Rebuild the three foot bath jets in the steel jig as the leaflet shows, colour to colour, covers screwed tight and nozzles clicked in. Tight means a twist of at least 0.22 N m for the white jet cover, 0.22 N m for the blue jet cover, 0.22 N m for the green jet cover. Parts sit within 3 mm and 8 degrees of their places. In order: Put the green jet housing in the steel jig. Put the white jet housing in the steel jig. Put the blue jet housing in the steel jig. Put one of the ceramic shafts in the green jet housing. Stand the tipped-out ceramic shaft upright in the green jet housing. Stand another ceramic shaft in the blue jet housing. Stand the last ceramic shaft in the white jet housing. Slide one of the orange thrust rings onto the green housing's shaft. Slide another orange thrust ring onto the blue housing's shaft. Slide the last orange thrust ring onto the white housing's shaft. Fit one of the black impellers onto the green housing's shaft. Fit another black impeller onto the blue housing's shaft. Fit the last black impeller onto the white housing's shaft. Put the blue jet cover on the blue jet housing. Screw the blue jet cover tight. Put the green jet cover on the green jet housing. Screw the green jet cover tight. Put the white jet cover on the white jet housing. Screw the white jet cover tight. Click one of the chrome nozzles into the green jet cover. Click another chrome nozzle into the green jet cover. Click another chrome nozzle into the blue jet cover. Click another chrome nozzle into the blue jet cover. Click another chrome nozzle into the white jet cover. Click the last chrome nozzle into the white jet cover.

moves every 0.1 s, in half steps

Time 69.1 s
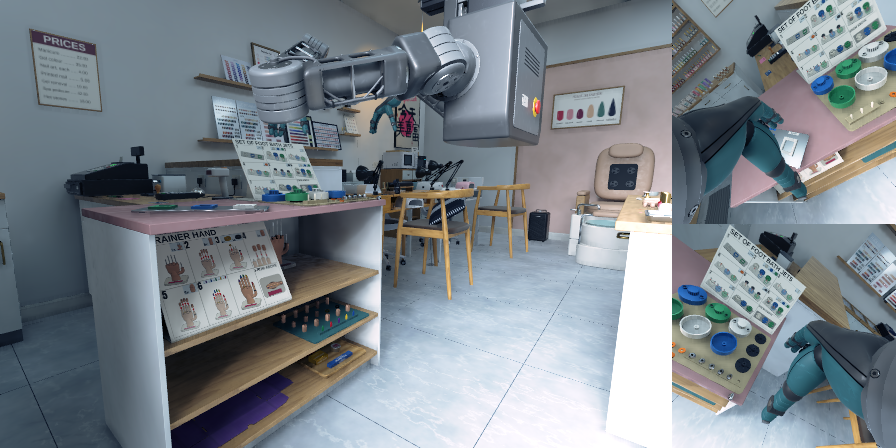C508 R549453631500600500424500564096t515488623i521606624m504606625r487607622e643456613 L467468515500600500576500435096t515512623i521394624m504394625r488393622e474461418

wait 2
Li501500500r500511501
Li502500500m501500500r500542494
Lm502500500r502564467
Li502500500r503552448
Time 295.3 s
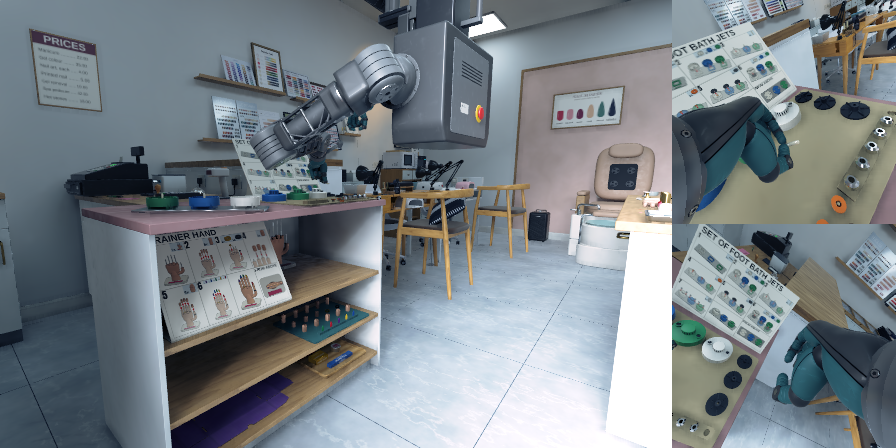C508 R523453654500600500424500565011t517529607i517565608m507544574r490540566e627436634 L486509607518596523535516408000t518463606i519447607m507456568r490459561e457481488

L501486482504520528500
L503490482506520529500
L503490482506522529500
L503492482506522527500
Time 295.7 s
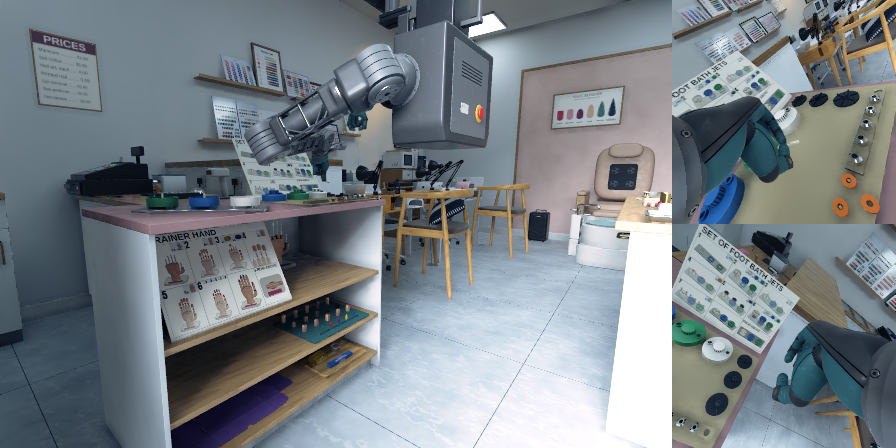C508 R523453654500600500424500565011t517529607i517565608m507544574r490540566e627436634 L486507603500597526515526405000t518463606i519447607m507456568r490459561e454478485

L503494482506520527500
L503496482506520529500
L503494482506520529500
L501496482506520529500e487482481
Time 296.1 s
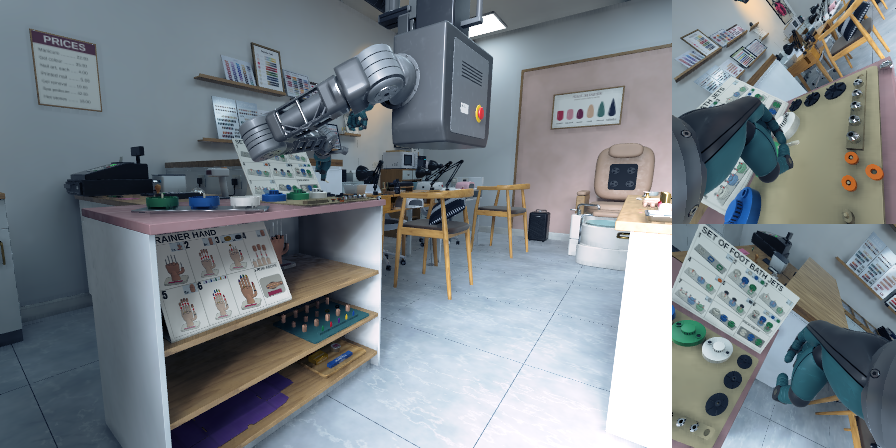C508 R523453654500600500424500565011t517529607i517565608m507544574r490540566e627436634 L486506600484593532495532405000t518463606i519447607m507456568r490459561e452476481

L501496482506520529500
L501496482506520529500
L503496482506520529500
L501498482504518528500
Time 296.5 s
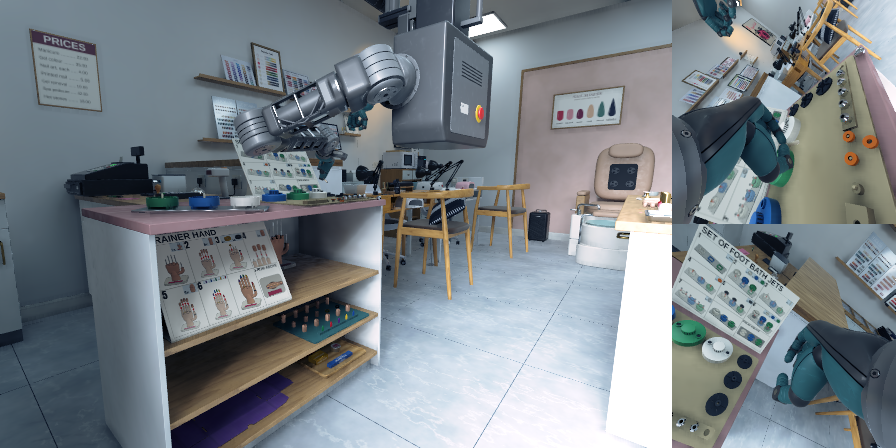C508 R523453654500600500424500565011t517529607i517565608m507544574r490540566e627436634 L486505596469586540473532409000t518463606i519447607m507456568r490459561e450473476

L501498482504520528500
L501496482506520529500
L502498480506520529500
L502498480506520529500
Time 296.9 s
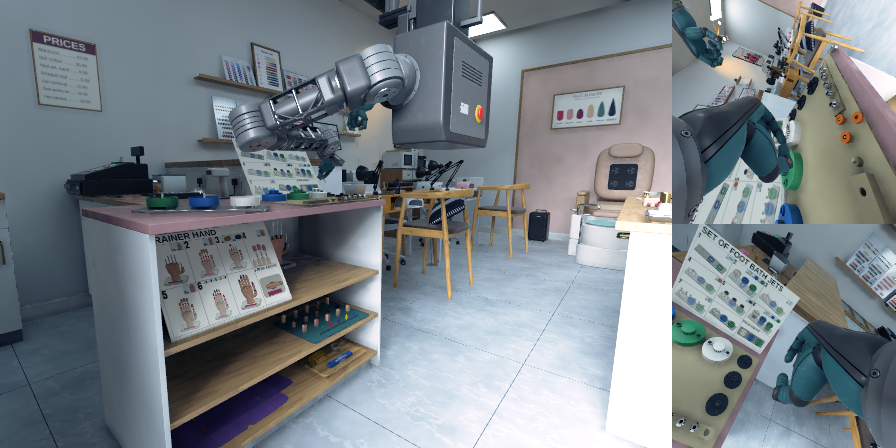C508 R523453654500600500424500565011t517529607i517565608m507544574r490540566e627436634 L486504592458576549453528416000t518463606i519447607m507456568r490459561e448471472

L502498480506520527500
L500498479506520527500
L500498479506520529500
L498496479506520529500
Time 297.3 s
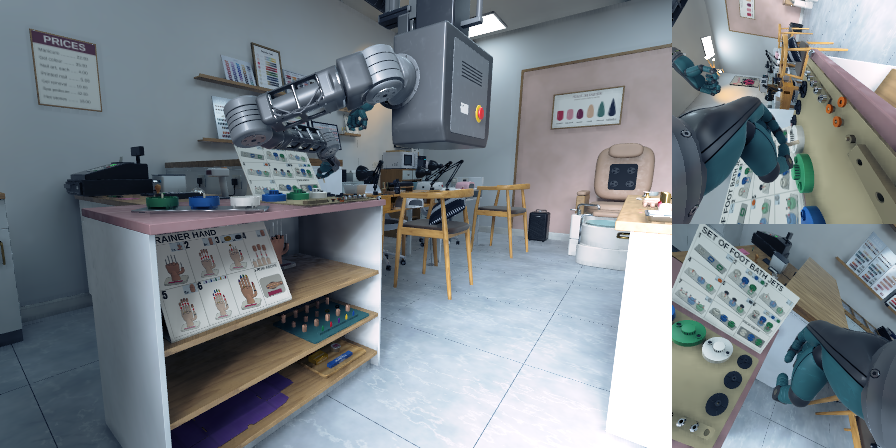C508 R523453654500600500424500565011t517529607i517565608m507544574r490540566e627436634 L486503588451564560436520426000t518463606i519447607m507456568r490459561e447468466

L499496477506520529500e494478473
L499498475506520529500
L500498473506520529500
L499500468505518526500
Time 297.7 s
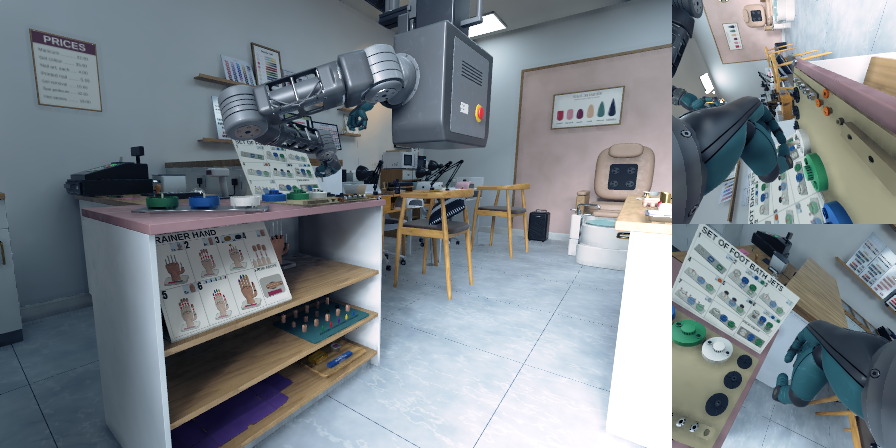C508 R523453654500600500424500565011t517529607i517565608m507544574r490540566e627436634 L486502582448549570422507437000t518463606i519447607m507456568r490459561e445464459

L500512466502514520500
L497526468502508513500
L500536479
L500538492
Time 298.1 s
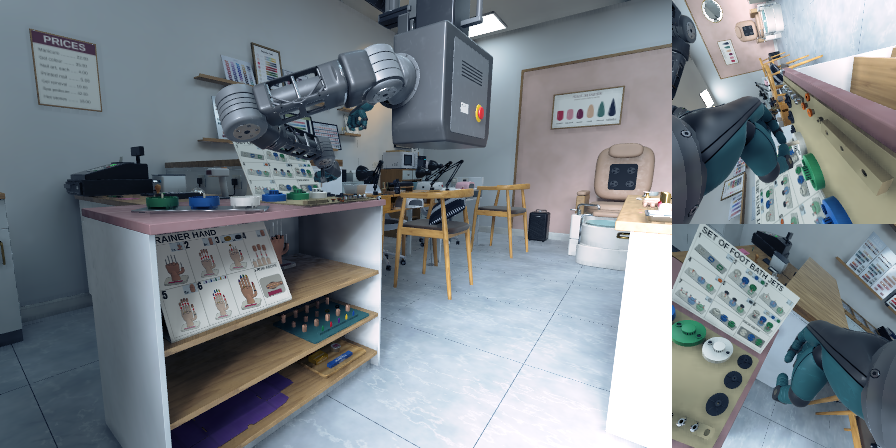C508 R523453654500600500424500565011t517529607i517565608m507544574r490540566e627436634 L486507577448544573419502442000t518463606i519447607m507456568r490459561e446466452

L500530500
L499520502
hold
hold
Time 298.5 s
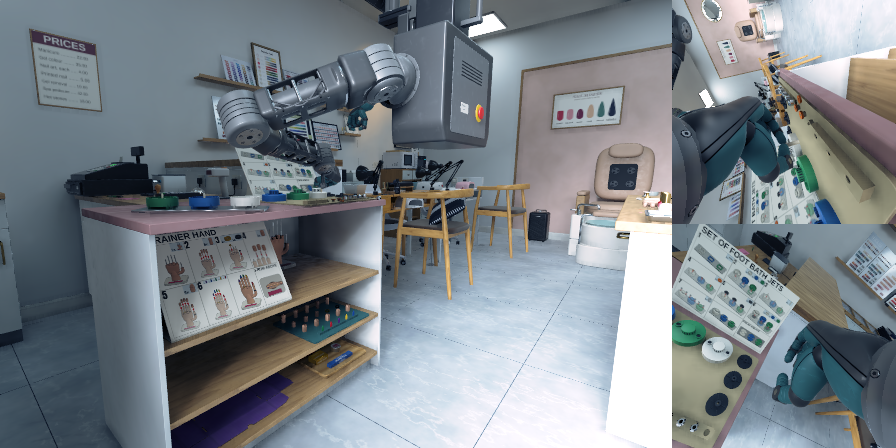C508 R523453654500600500424500565011t517529607i517565608m507544574r490540566e627436634 L486511577448544573419502442000t518463606i519447607m507456568r490459561e448469451

L500500500
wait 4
L500506500
L501514498
L501522498
L501524496
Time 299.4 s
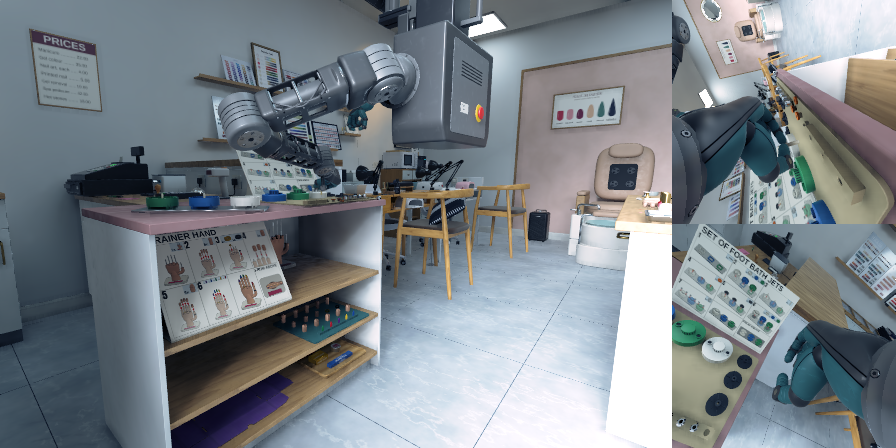C508 R523453654500600500424500565011t517529607i517565608m507544574r490540566e627436634 L486514577448544573419502442000t518463606i519447607m507456568r490459561e448471451

L501518498
L500512500
hold
L500502500
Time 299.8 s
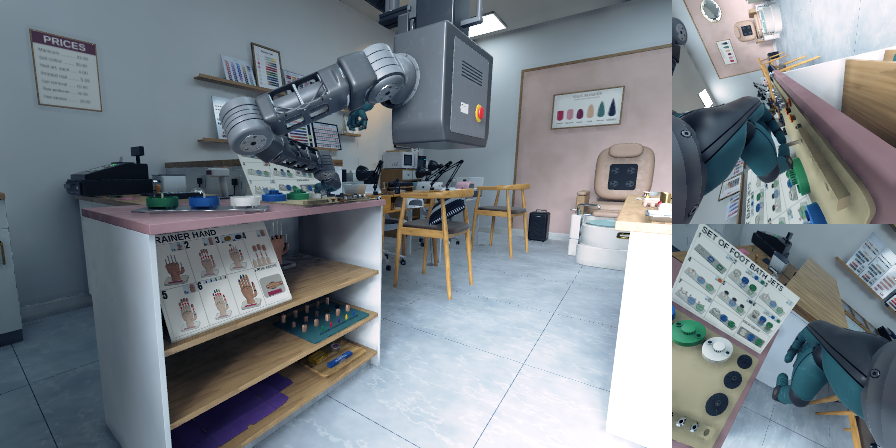C508 R523453654500600500424500565011t517529607i517565608m507544574r490540566e627436634 L486516576448544573419502442000t518463606i519447607m507456568r490459561e449473451

hold
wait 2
L500502500
L498504499
L500504500
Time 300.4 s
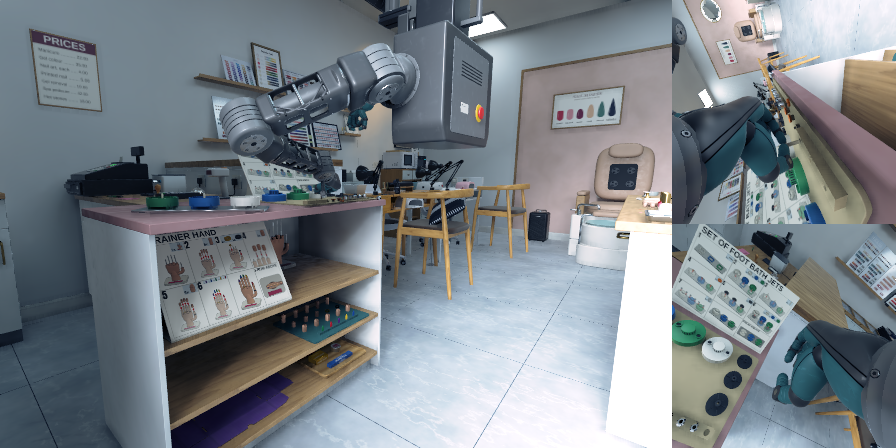C508 R523453654500600500424500565011t517529607i517565608m507544574r490540566e627436634 L485517576448544573419502442000t518463606i519447607m507456568r490459561e449473451

L500504500
L500504500
L500506500
L500506500
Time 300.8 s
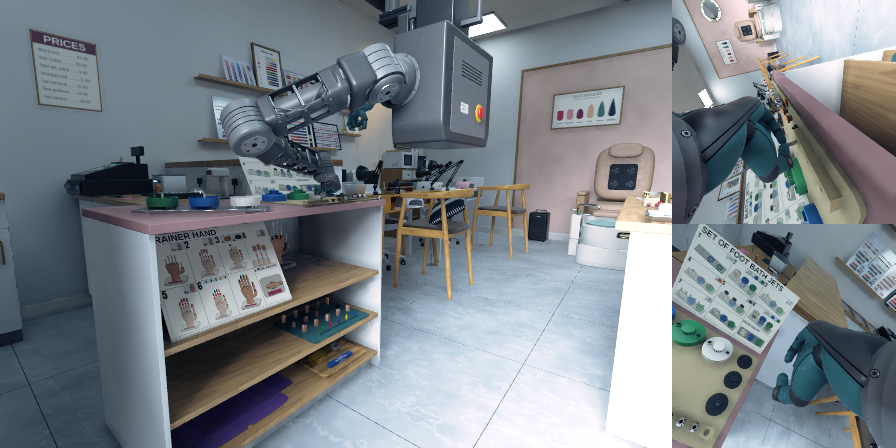C508 R523453654500600500424500565011t517529607i517565608m507544574r490540566e627436634 L486518576448544573419502442000t518463606i519447607m507456568r490459561e450474450

L500506500
L500506500
L500506500
L500506500
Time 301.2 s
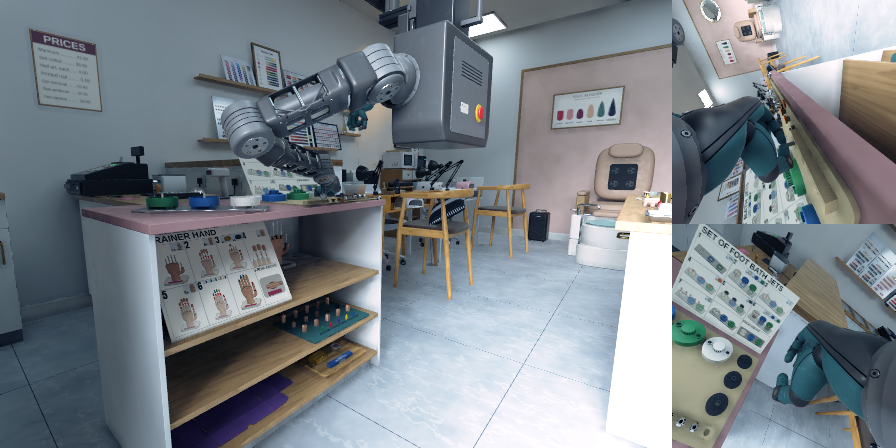C508 R523453654500600500424500565011t517529607i517565608m507544574r490540566e627436634 L486519576448544573419502442000t518463606i519447607m507456568r490459561e450475450

L500506500
hold
hold
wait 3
Lt500499499i500501500
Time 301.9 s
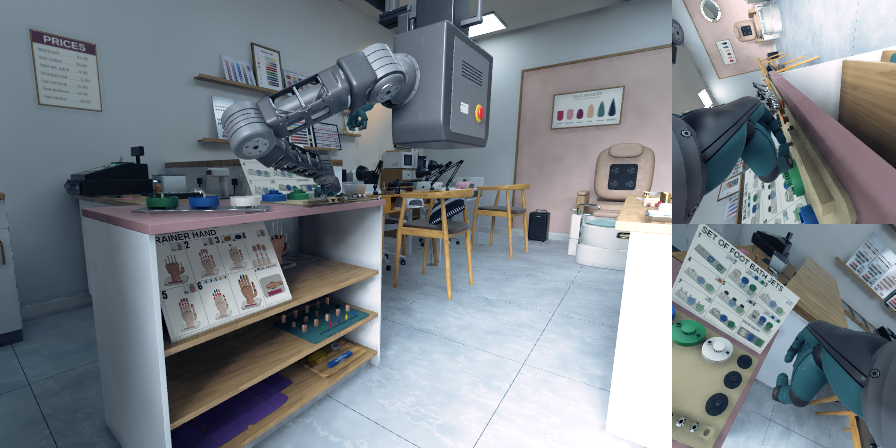C508 R523453654500600500424500565011t517529607i517565608m507544574r490540566e627436634 L486520576448544573419502442000t518463606i519447607m507456568r490459561e450475450

Lt500501500i500501500
Lt500502500i500498500
Lt500505502i499495500
Lt500507501i499490500m500500502r500500501
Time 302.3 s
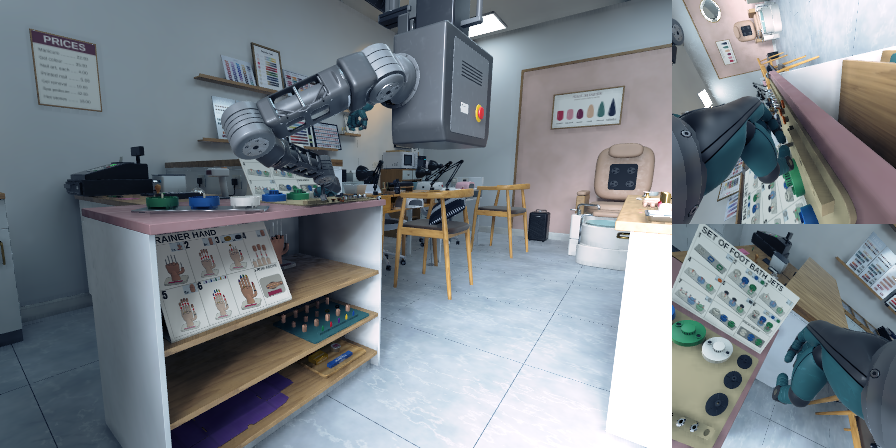C508 R523453654500600500424500565011t517529607i517565608m507544574r490540566e627436634 L486520576448544573419502442002t518466607i519444608m507456568r490459561e450475450

Lt500505501r500501503
Lt500502499m500500502r500501504
Lm500500504r500501504
L500494500
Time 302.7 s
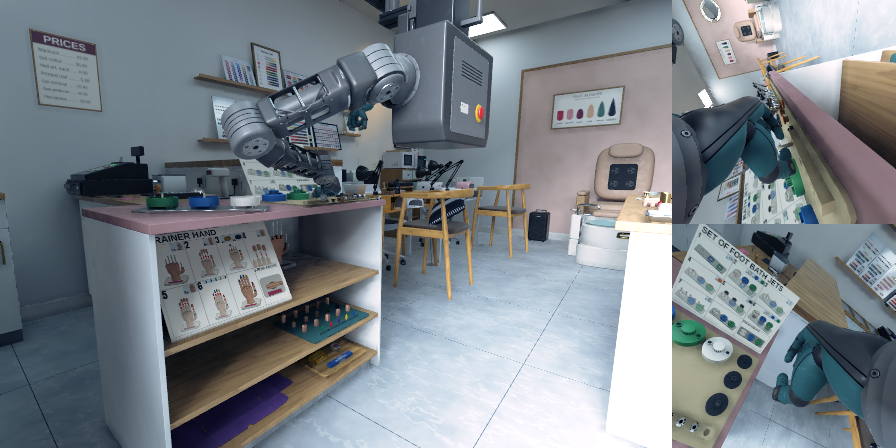C508 R523453654500600500424500565011t517529607i517565608m507544574r490540566e627436634 L486520576448544573419502442008t518470606i518437608m507456572r490460565e450475450

L500482500m499500503
L500468500
L500458500m500500501e486466506
L500460500m500500501
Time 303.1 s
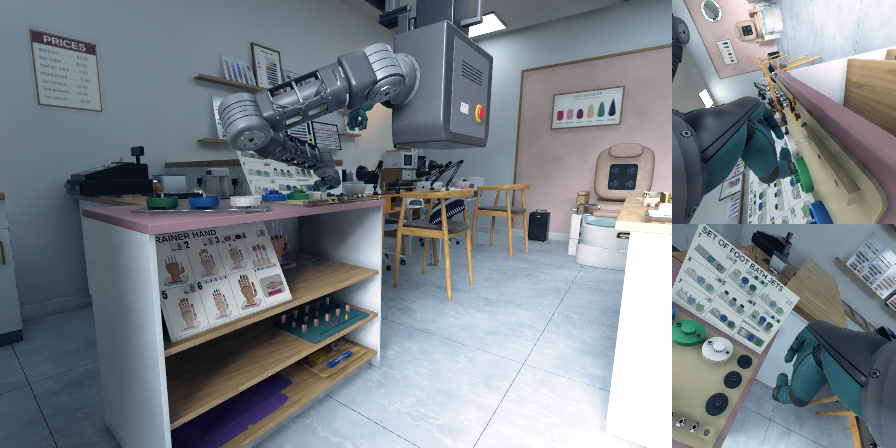C508 R523453654500600500424500565011t517529607i517565608m507544574r490540566e627436634 L486512576448544573419502442008t518470606i518437608m506456574r490460566e448471451

L500466500
L502478501
L500490500
hold
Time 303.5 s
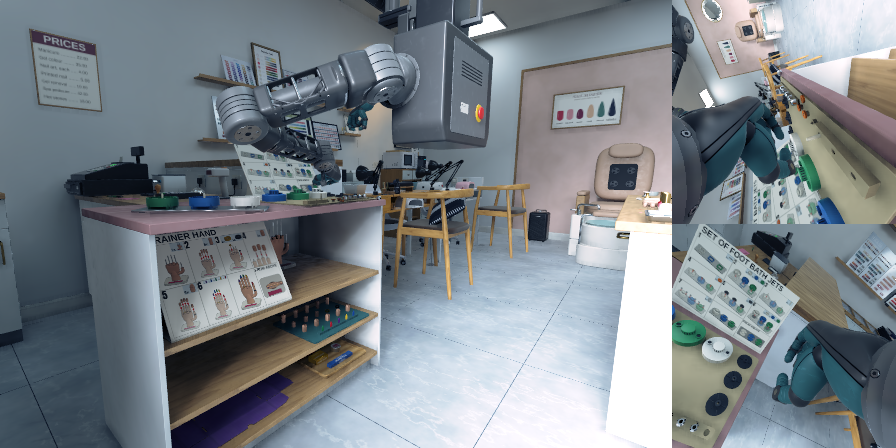C508 R523453654500600500424500565011t517529607i517565608m507544574r490540566e627436634 L486509576448544573419502442008t518470606i518437608m506456574r490460566e447467451

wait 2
Lt500501501i499498502
Lt501506508i498490511
Lt501521517i497475517
Lt500535516i497466513
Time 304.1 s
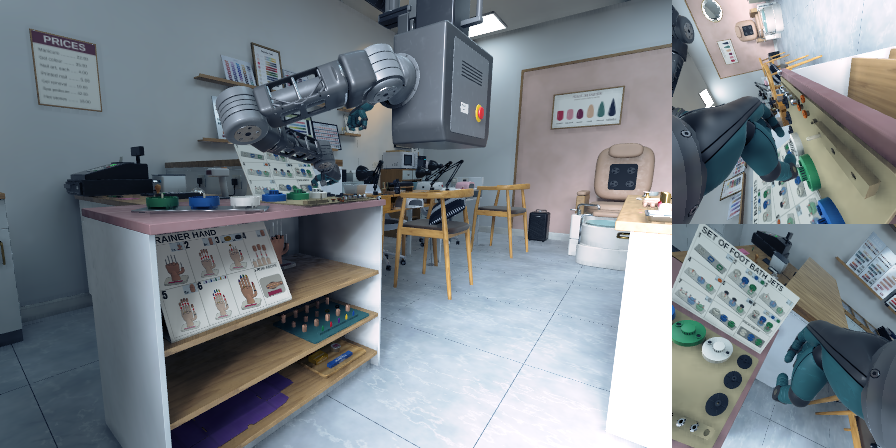C508 R523453654500600500424500565011t517529607i517565608m507544574r490540566e627436634 L486509576448544573419502442030t519482619i515419623m506456574r490460566e447467451

Lt498533509i500472505
Lt498523501i501486500
Lt497510499i501493499
Lt498504499
hold
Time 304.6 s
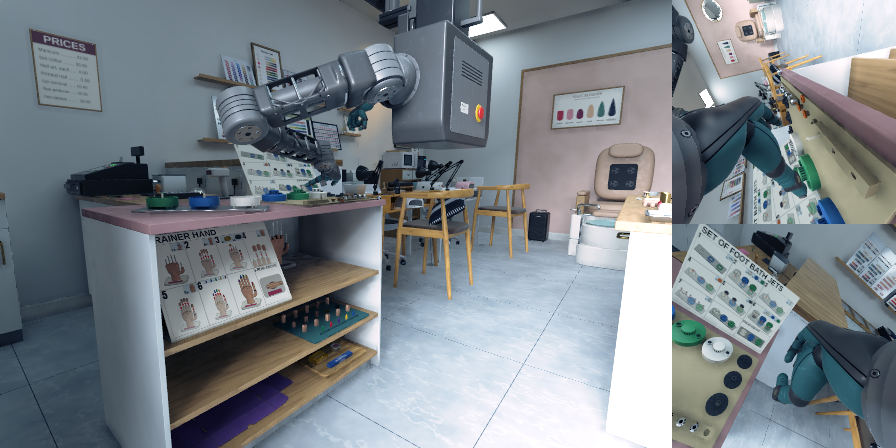C508 R523453654500600500424500565011t517529607i517565608m507544574r490540566e627436634 L486509576448544573419502442071t516511623i515396624m506456574r490460566e447467451

L500500500495496494500t500485501i500512501
L500498500490488484500t500489501
L500496500486482477500t500486500i500513500
L502496501485480473500t500489500i500511500
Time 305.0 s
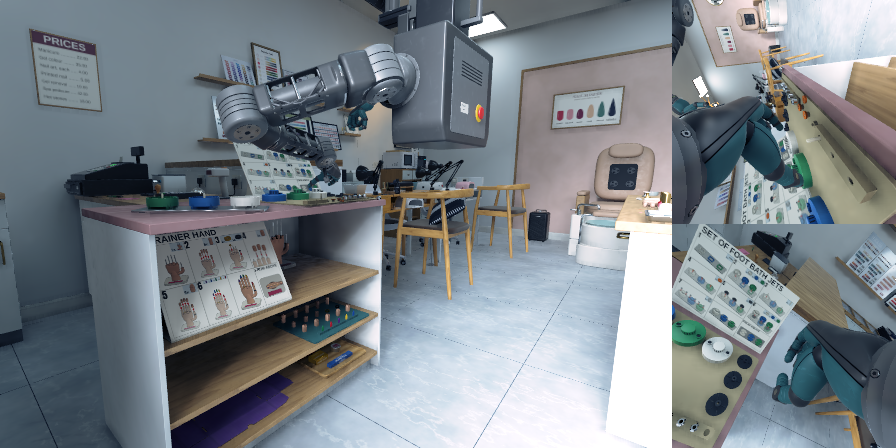C508 R523453654500600500424500565011t517529607i517565608m507544574r490540566e627436634 L485509576448554566424506435052t515499624i515408625m506456574r490460566e446466453

L499496502485480473500t500487500i500513500
L499496502483480472500t500486500i500513500
L499496502483480474500t500488500i500512500
L498496501485480475500t500490500i500512500
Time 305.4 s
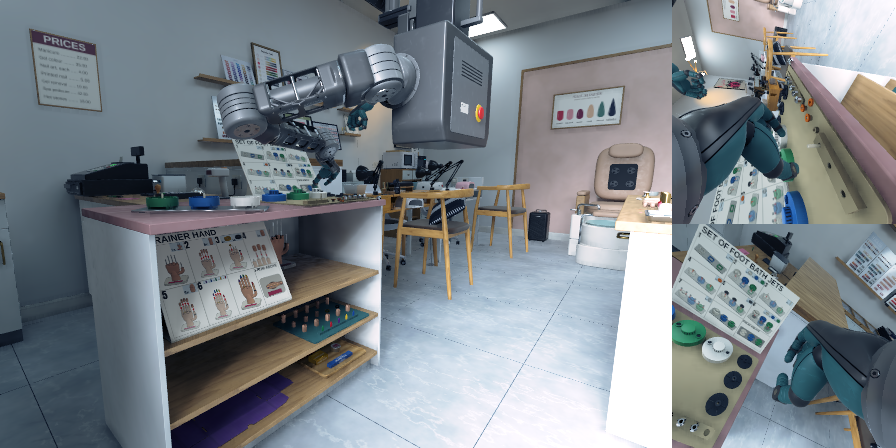C508 R523453654500600500424500565011t517529607i517565608m507544574r490540566e627436634 L486509576452571551437512423029t515484624i515424625m506456574r490460566e445464458

L498498501485480473500t500491500i500510500
L499496502485480473500t500492500i500505500
L499496502485480475500t500497500i500503500e496488520
L498498501485480475500t500497500
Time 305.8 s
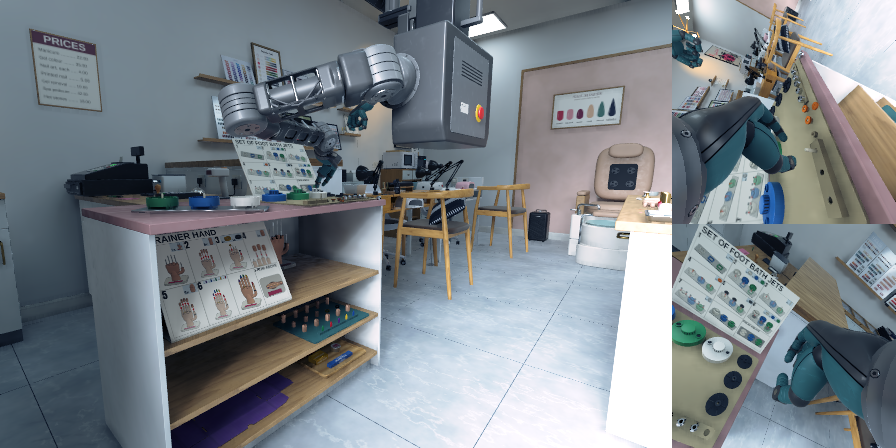C508 R523453654500600500424500565011t517529607i517565608m507544574r490540566e627436634 L486509575461585535452513413015t515474625i516432625m506456574r490460566e445462462

L498498501483480474500t500497499i500505499m500500499
L498498501483480472500t499500500i500501500m501500500
L498500501485480473500t500499500m500500501
L498500501485480475500m500500501
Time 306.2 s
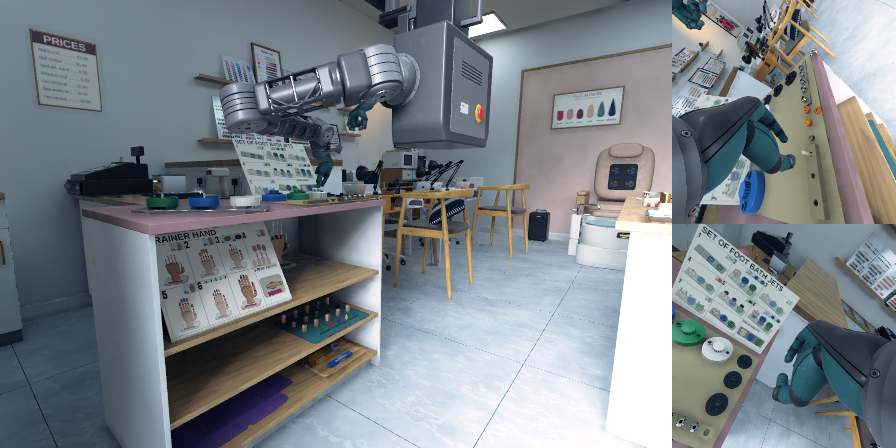C508 R523453654500600500424500565011t517529607i517565608m507544574r490540566e627436634 L486509575476595519469510406013t515473624i516434625m507457574r490460566e444461465

L496500501485480475500
L496500501485480475500i499500500
L496504501485482475500e499494510
L498506501486482477500
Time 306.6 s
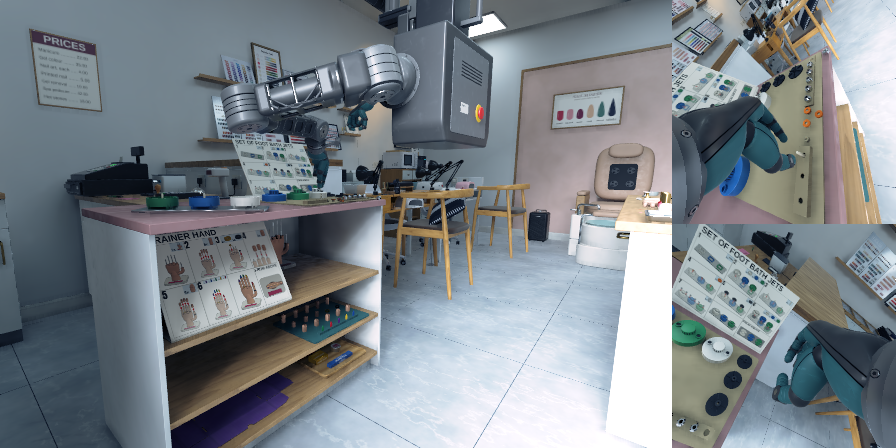C508 R523453654500600500424500565011t517529607i517565608m507544574r490540566e627436634 L485509574493600504484503401013t515473624i515434626m506457575r490460566e444460467

L498510499492488485500
L500516500496494493500
L498514499
L500506500
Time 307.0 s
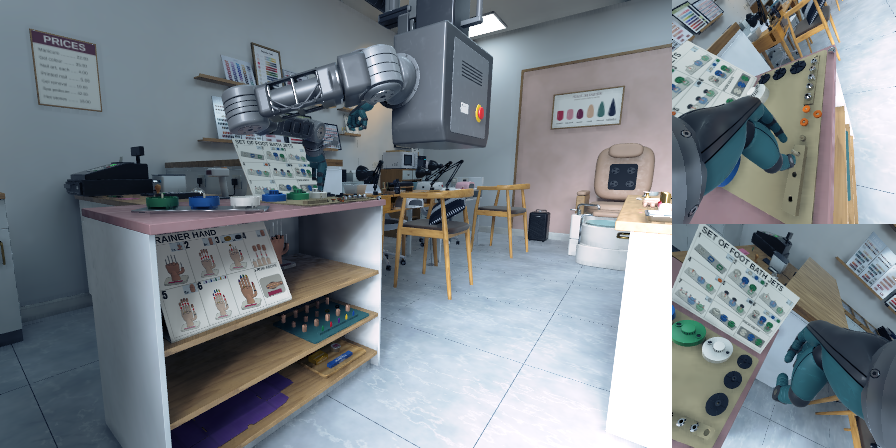C508 R523453654500600500424500565011t517529607i517565608m507544574r490540566e627436634 L485512574500600500491500400013t515473624i515434626m506457575r490460566e445461468

hold
hold
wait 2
L501506502
L503514505
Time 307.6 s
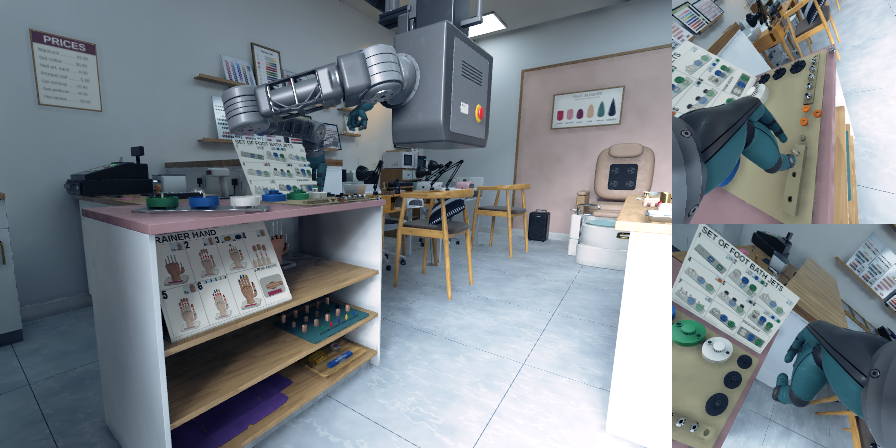C508 R523453654500600500424500565011t517529607i517565608m507544574r490540566e627436634 L486513575500600500491500400013t515473624i515434626m506457575r490460566e445462468

L503520503
L502522501
L500518500
L500512500
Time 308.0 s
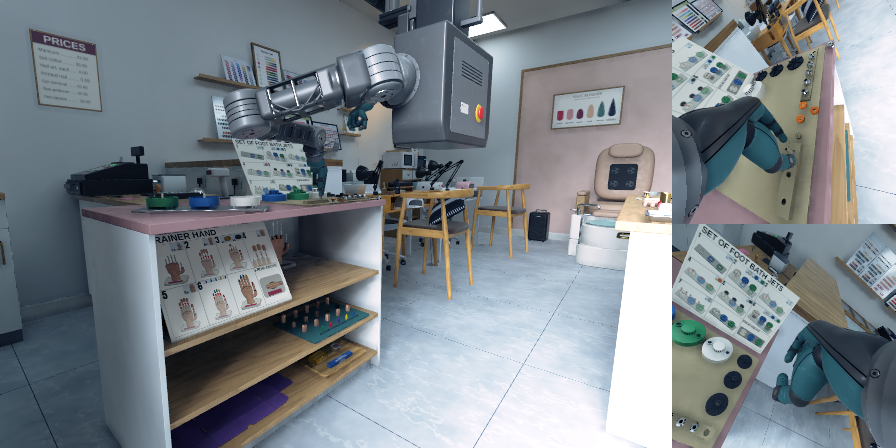C508 R523453654500600500424500565011t517529607i517565608m507544574r490540566e627436634 L486517575500600500491500400013t515473624i515434626m506457575r490460566e445464469

L500506500
hold
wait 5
Lt500495500i501506500
hold
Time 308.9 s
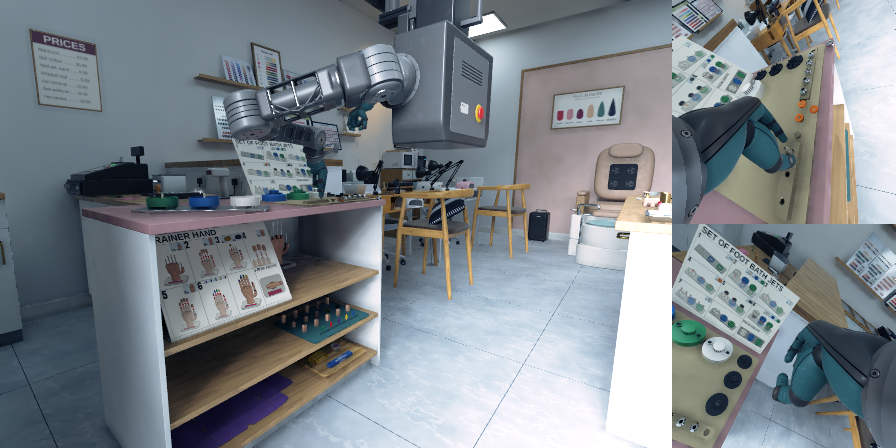C508 R523453654500600500424500565011t517529607i517565608m507544574r490540566e627436634 L486518575500600500490500400011t515472624i515435626m506457575r490460566e445464469

L499500502t500495500i501506500
Lt500496500i501506500
Lt499496500i500505500
Lt499496500i500506500
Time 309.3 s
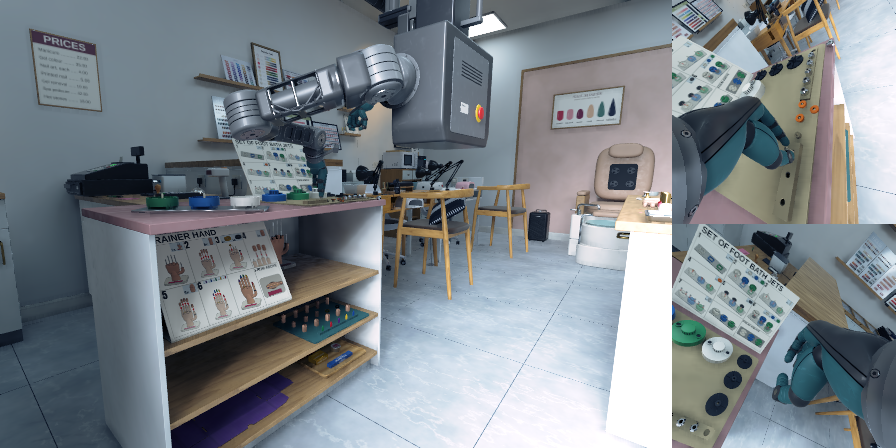C508 R523453654500600500424500565011t517529607i517565608m507544574r490540566e627436634 L486518575500600500491500400001t515466624i516442626m506457575r490460566e445464469

Lt500495500i500506500
Lt500495500i501506500
Lt501498499i501503499
Lt501495498i501506498m500500498r500500499
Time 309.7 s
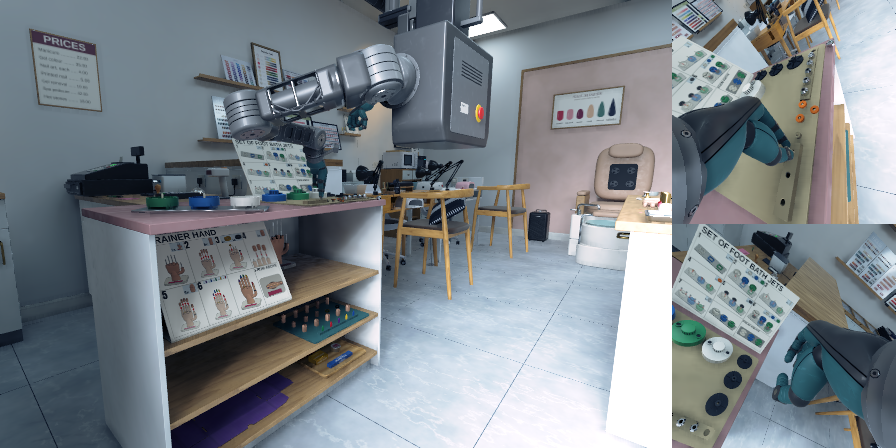C508 R523453654500600500424500565011t517529607i517565608m507544574r490540566e627436634 L486517575500600500490500400000t515464625i516446626m506457575r490460566e445464469

Lm500500497r500500497
Lt501493498i501507498m500500497
Lm500500497r500500497
hold
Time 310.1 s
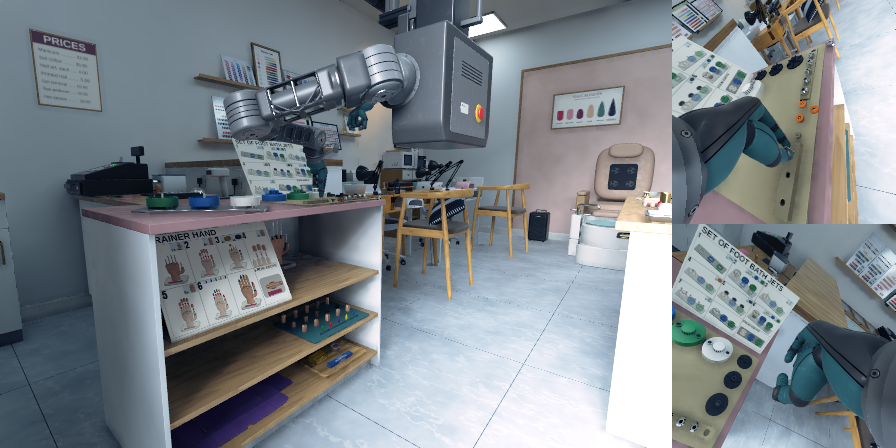C508 R523453654500600500424500565011t517529607i517565608m507544574r490540566e627436634 L486517575500600500490500400000t515463624i517446626m506456571r490460563e445464469

Lm500500497r500499498
hold
hold
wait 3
L500486500
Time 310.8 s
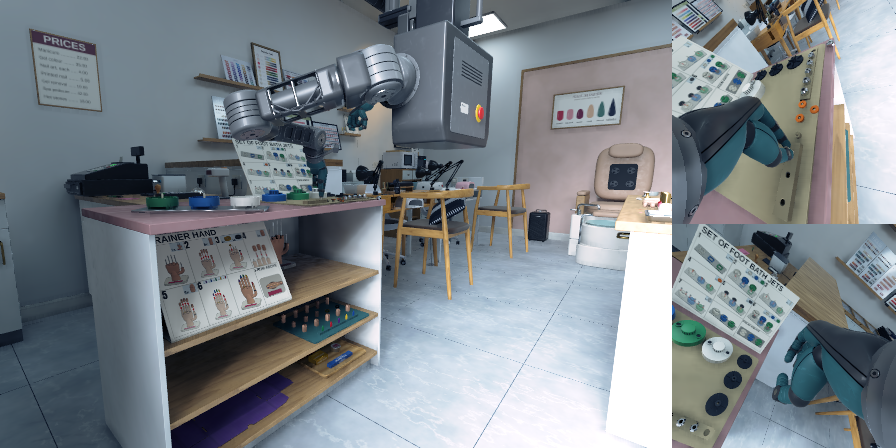C508 R523453654500600500424500565011t517529607i517565608m507544574r490540566e627436634 L486518575500600500490500400000t515463624i517446626m506456568r490459561e445464469

L499470498
L490456491500496500500
L480446484500492500500
L460448465500486500500e490466455
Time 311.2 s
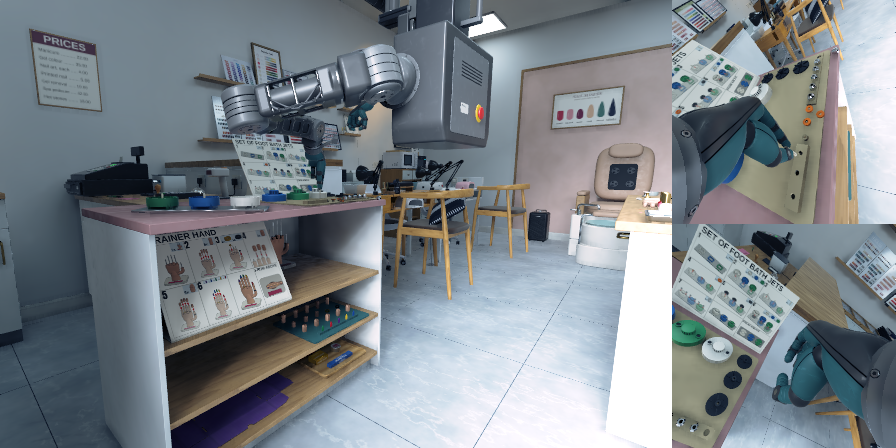C508 R523453654500600500424500565011t517529607i517565608m507544574r490540566e627436634 L484509573500600500494500400000t515463624i517446626m506456568r490459561e444460466

L443456447500480500500
L428468434500476500500
L423478429500472500500
L421484428500470500500
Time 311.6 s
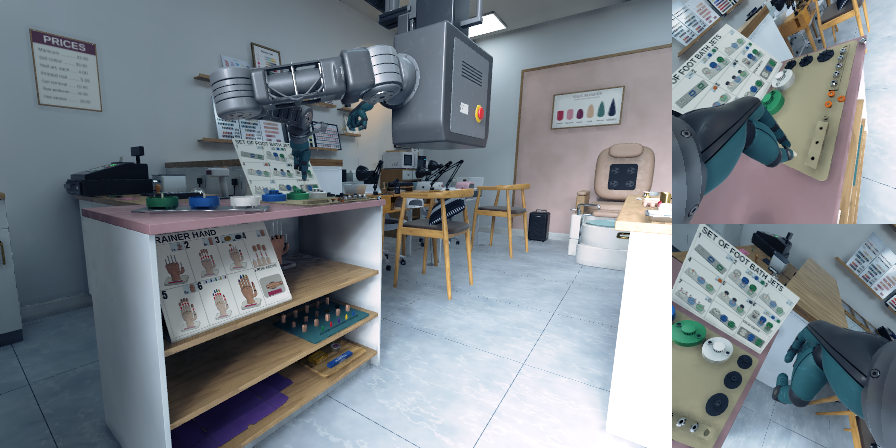C508 R523453654500600500424500565011t517529607i517565608m507544574r490540566e627436634 L471502562500600500508500400000t515463624i517446626m506456568r490459561e444455449

L419488428498468499500
L419490428498468499500
L419492428500468500500e526478422
L419492428499470502500e528476429
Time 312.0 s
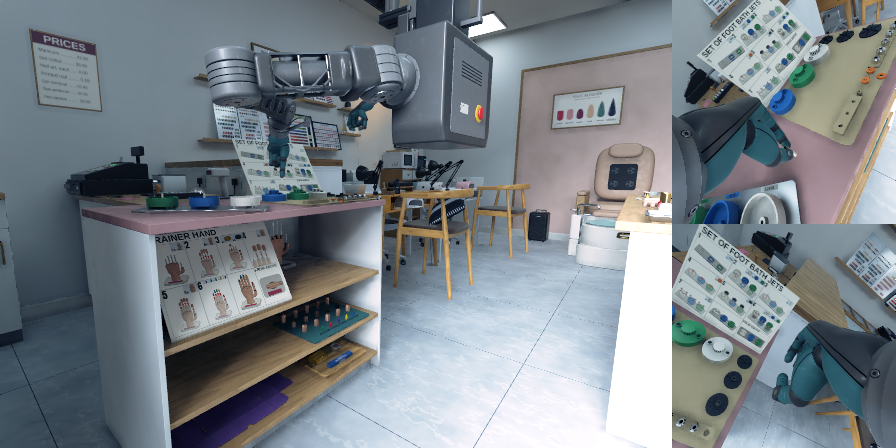C508 R523453654500600500424500565011t517529607i517565608m507544574r490540566e627436634 L452499544500600500535500406000t515463624i517446626m506456568r490459561e449451431

L421494428499472502500e530478436
L428498434500476500500
L435504439498480499500
L443512447498484499500
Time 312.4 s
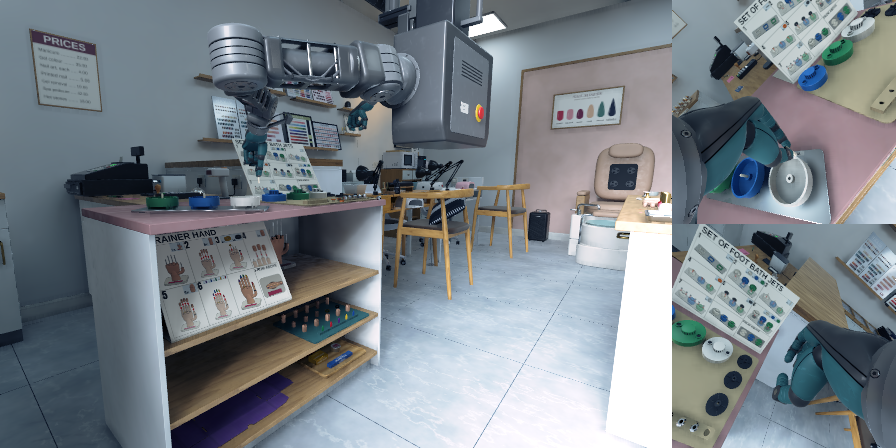C508 R523453654500600500424500565011t517529607i517565608m507544574r490540566e627435634 L436498530500600500552500414000t515463624i517446626m506456568r490459561e455447418

L454518459500488500500
L470526474
L484532485499498502500
L493530494
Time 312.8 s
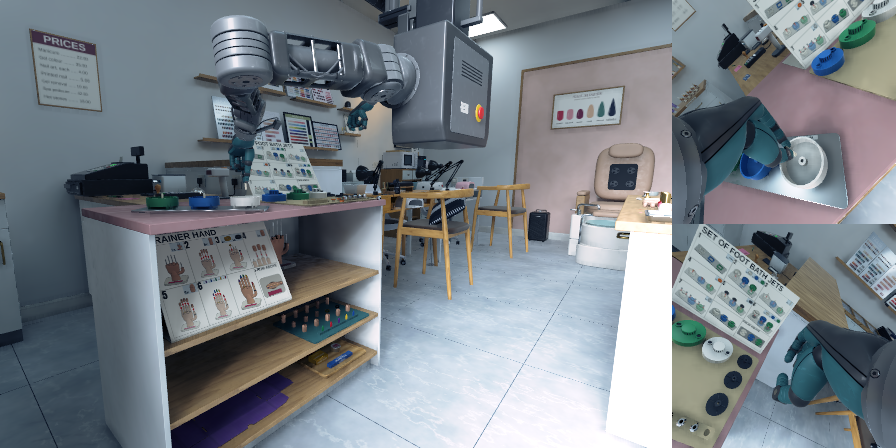C508 R523453654500600500424500565011t517529607i517565608m507544574r490540566e627435634 L428504523500600500556500417000t515463624i517446626m506456568r490459561e458447414

L498522499
hold
L500502500
hold
hold
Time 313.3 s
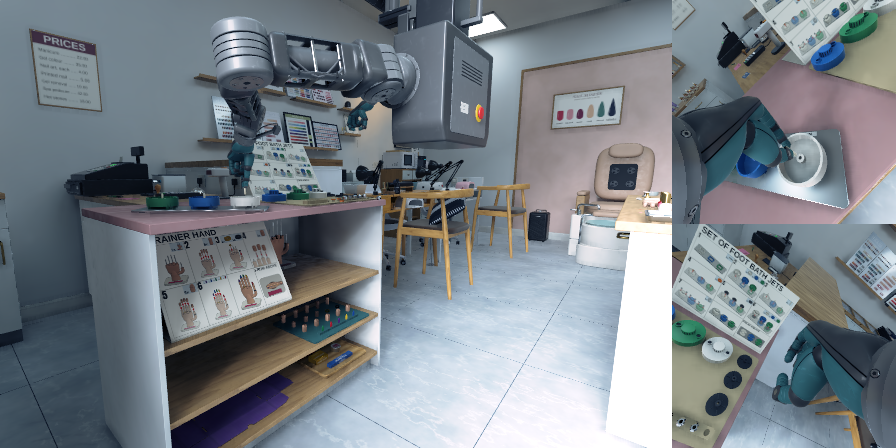C508 R523453654500600500424500565011t517529607i517565608m507544574r490540566e627435634 L428507523500600500557500418000t515463624i517446626m506456568r490459561e458447414

hold
L502510499504500501500
L504518495509500505500
L504518495
